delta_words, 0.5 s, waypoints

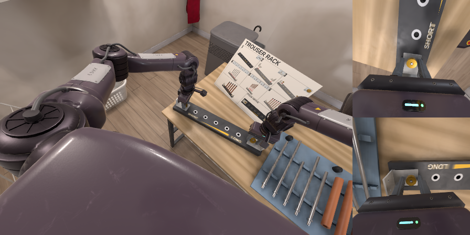R 387 648 237, 0 100 0, -87 0 49, 36. L 53 648 457, 0 100 0, -49 0 -87, 36. Base. Head 31 60. Camera 693, 0 87 50, 100 0 0

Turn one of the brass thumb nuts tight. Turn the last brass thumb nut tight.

R right 0 ccw 64 L right 0 ccw 64 B500500500 E500500
